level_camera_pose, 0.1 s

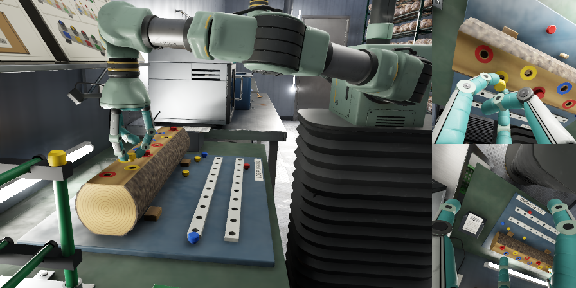R 135 -7 1072, 0 100 0, -10 0 -100, 142, tips 0 -82 147, 71 41 147, -71 41 147. L -175 183 608, 0 100 0, -74 0 67, 24, tips 0 -25 111, 16 -8 148, -15 -9 148. Base. Camera 331, 1 26 97, 100 -2 0
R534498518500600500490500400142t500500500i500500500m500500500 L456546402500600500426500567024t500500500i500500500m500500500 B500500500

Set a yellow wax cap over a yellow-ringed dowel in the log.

L456549402500600500426500567009i491501496m510502496
